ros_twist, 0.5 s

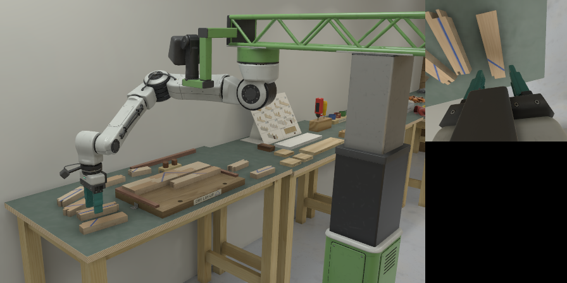R 653 456 82, 0 1 -100, -99 11 0, 56. Base. Camera -568 1139 677, 67 -69 -26, -72 -70 1

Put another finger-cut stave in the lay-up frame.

twist: {linear: {x: 0.001, y: -0.006, z: -0.113}, angular: {x: -0.01, y: 0.00, z: -0.02}}
gripper: {position: 0.056}
cmd_vel: {linear: {x: 0.000, y: 0.000}, angular: {z: 0.000}}
